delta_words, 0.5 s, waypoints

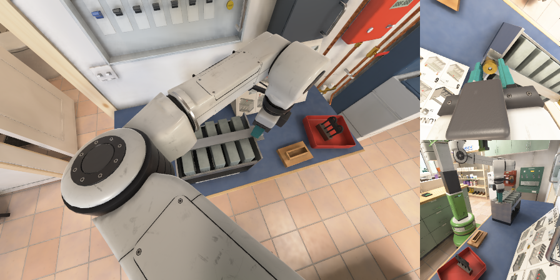R 164 412 224, 0 100 0, -58 0 -82, 37. Camera 650, 0 91 41, 100 0 0

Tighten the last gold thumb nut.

R down 1 near 1 tipaway 1 ccw 67
